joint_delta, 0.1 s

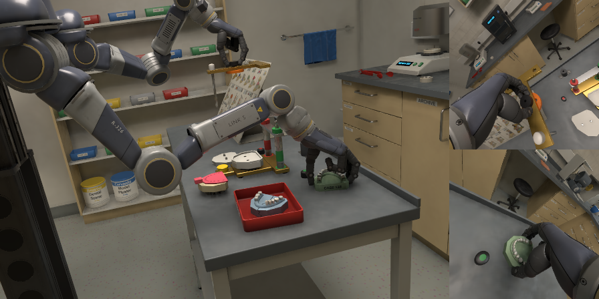R joints 2 40 -13 65 -7 -69 26, 656 -186 20, 0 0 -100, 96 -27 0, 73, tips 15 3 125, 24 90 125, 7 91 125, -10 40 64, -21 40 57. L joints 38 75 -47 98 49 -104 34, 544 207 293, 0 0 -100, -100 2 0, 23, tips 15 -26 125, 25 -64 126, 6 -64 125, -10 -43 56, -22 -42 51. Torso joints 644. Base. Camera 285 -940 393, 16 94 -31, 97 -21 -13

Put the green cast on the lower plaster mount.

R500506501511502484496485t501522499i499488500m500490499r500500497l500500499 L500501501500501499500485t502481495i498509497m500508497r500500500l501501501 B500500500
